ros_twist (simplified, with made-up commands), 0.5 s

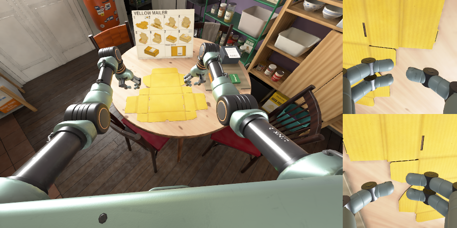R 702 -173 828, 13 17 -98, -2 98 17, 15, tips 0 -17 129, 12 16 130, -12 16 130. L 702 173 829, 13 -17 -98, 2 98 -17, 16, tips 0 17 130, 12 -16 130, -12 -16 130. Base. Camera 125 -5 1418, 54 -4 -84, -8 -100 0

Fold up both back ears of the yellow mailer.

right_twist: {linear: {x: 0.000, y: 0.000, z: -0.026}, angular: {x: 0.00, y: 0.00, z: 0.00}}
right_gripper: {position: 0.015}
right_thumb: {thumb_x: 0.000, thumb_y: 0.000, thumb_z: 0.000}
right_index: {index_x: 0.000, index_y: 0.000, index_z: 0.000}
right_middle: {middle_x: 0.000, middle_y: 0.000, middle_z: 0.000}
left_twist: {linear: {x: 0.000, y: 0.000, z: -0.026}, angular: {x: 0.00, y: 0.00, z: 0.00}}
left_gripper: {position: 0.015}
left_thumb: {thumb_x: 0.000, thumb_y: 0.000, thumb_z: 0.000}
left_index: {index_x: 0.000, index_y: 0.000, index_z: 0.000}
left_middle: {middle_x: 0.000, middle_y: 0.000, middle_z: 0.000}
cmd_vel: {linear: {x: 0.000, y: 0.000}, angular: {z: 0.000}}
